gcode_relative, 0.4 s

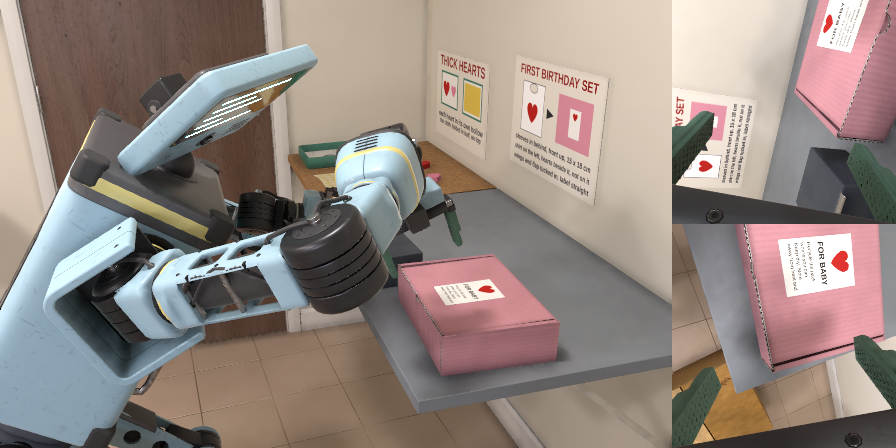R 537 -166 211, 35 12 -93, 94 0 35, 110. L 486 41 184, 97 -8 -23, -23 1 -97, 110. Base. Camera 169 -1101 672, 21 90 -37, 97 -24 -4

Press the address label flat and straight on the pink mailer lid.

T1 G91 G1 X-14.1 Y-13.1 Z8.8 A0.2 B-1.6 C0.1 S110.0
